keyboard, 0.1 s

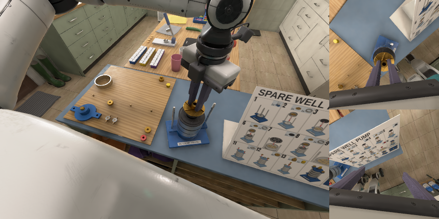R 481 155 40, 0 100 0, 62 0 -78, 128. L 98 322 253, 0 100 0, 59 0 -80, 21. Base. Head 23 54. Camera 1357, 0 81 58, 100 0 0

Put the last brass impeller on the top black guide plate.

L> f8 w1 x8
